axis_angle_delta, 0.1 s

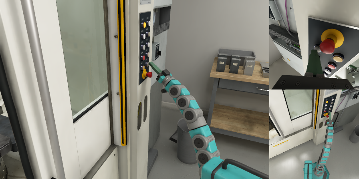R 662 102 1267, 87 27 42, -29 96 0, 0. Camera -374 619 1629, 85 -34 -41, -37 -93 0

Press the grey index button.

position: 0.3 0.3 0.0; rotation: 0.90 -0.34 0.26 0.1; gripper: 0.1
